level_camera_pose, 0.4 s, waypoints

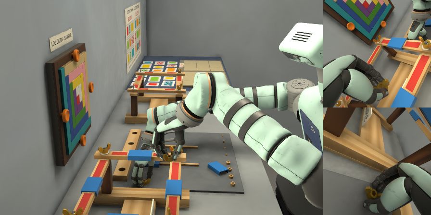R -55 605 1021, 0 100 0, -57 0 -82, 28, tips 13 19 104, 17 60 105, 3 60 105. L 17 402 796, 0 100 0, 91 0 -41, 9, tips 12 -28 104, 17 -49 105, 3 -49 105. Base. Camera 625, 0 33 94, 100 0 0
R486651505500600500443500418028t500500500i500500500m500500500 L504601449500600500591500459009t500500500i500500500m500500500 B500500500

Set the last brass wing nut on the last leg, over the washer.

R486651505500600500443500418016t500506500i500494500m500492500 L504601449500600500591500459000t501491497i500506497m500504498
